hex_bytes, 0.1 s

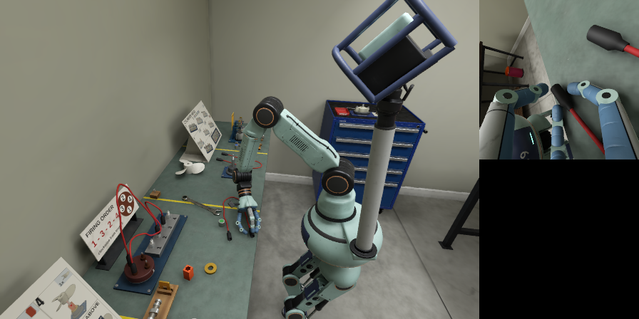R 69 838 840, 18 62 -76, -13 78 61, 35, tips 0 -27 146, 22 10 146, -23 10 146. Base. Camera 857, 1 50 87, 100 -2 0

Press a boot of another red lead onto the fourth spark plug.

80480D80D800800800DC780084D8007BF7DA8008407CD800800800800
